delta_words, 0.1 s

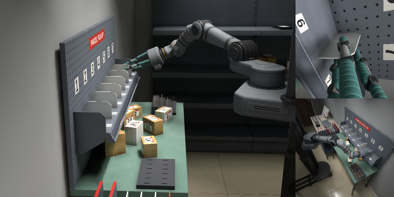R -117 456 2116, -93 37 6, -35 -81 -47, 28. Camera 706, 0 29 96, 100 1 0

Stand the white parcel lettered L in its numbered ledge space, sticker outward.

R right 0 tipaway 0
